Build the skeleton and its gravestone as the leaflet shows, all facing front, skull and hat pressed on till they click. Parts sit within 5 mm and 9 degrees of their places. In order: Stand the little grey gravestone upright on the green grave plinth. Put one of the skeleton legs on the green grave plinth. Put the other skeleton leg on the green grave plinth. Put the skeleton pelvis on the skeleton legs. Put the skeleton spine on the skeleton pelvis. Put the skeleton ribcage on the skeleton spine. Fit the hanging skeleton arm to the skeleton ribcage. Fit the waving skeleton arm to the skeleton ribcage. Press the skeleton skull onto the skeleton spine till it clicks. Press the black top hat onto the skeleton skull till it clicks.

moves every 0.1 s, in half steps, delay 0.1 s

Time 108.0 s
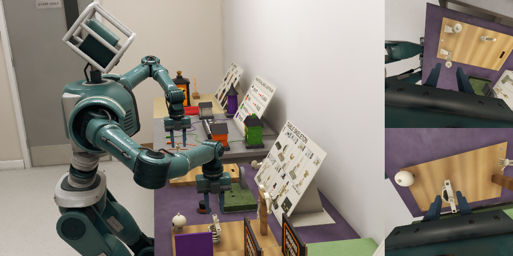C517 R509670564501600501600499509036e468604501 L477652678500600500600500509038e446574743

hold
L500526498e506522504
L500550498500498500500e514536501
L498560498
L498552498
L498538498
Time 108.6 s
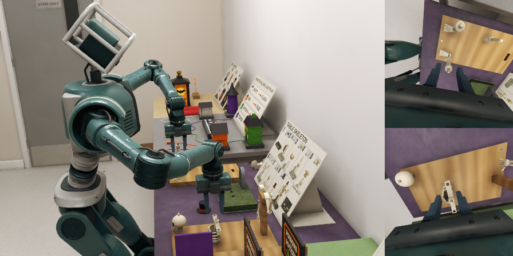C517 R509670564501600501600499509036e468604501 L477660678500600500600500510038e449579743

L500522500
L500510500
hold
L500500500
L500500500498500500462
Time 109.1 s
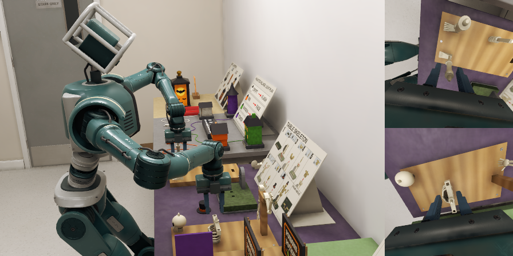C517 R509670564501600501600499509036e468604501 L477666678500600500600500510038e451582742

hold
hold
hold
hold
hold
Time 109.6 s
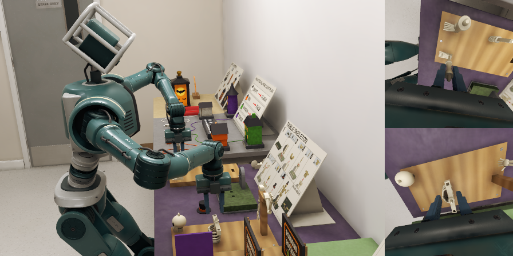C517 R509670564501600501600499509036e468604501 L477666678501600499600500510017e450582742

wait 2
L500476500
L502454498
L511442489
L524446476
L546456454e552462458
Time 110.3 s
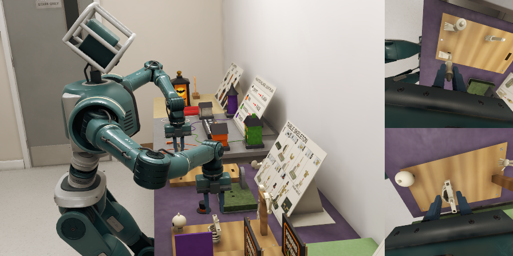C517 R509670564501600501600499509036e468604501 L478658677501600499600499510016e449579743

L564468435
L575478422
L577484418
L579488420
L581490421
